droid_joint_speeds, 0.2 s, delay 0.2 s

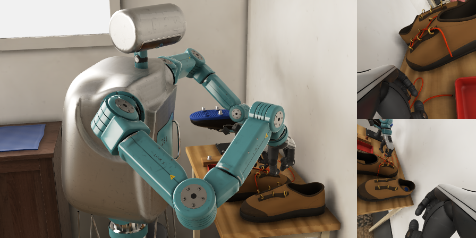R joints 63 33 -42 112 70 -87 0, 477 -100 239, 0 0 -100, 51 86 0, 4, tips 18 33 107, 18 61 108, 6 43 74. L joints 81 85 -113 108 88 -17 -17, 397 390 27, 0 0 -100, -83 56 0, 5, tips 18 -33 106, 18 -62 108, 7 -44 74. Torso joints 300. Base. Camera 469 -1337 817, -20 92 -32, 98 21 -2

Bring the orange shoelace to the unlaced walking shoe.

[0.00, 0.00, 0.00, 0.00, 0.00, 0.00, 0.00, 0.95, 0.000, 0.000, 0.000, 0.000, 0.000, 0.000, 0.000, 0.000, 0.000, -0.31, -0.19, 0.17, -0.19, 0.80, -0.11, -1.19, 0.95, 0.000, 0.000, 0.000, 0.000, 0.000, 0.000, 0.000, 0.000, 0.000, 0.000, 0.000, 0.000, 0.00]
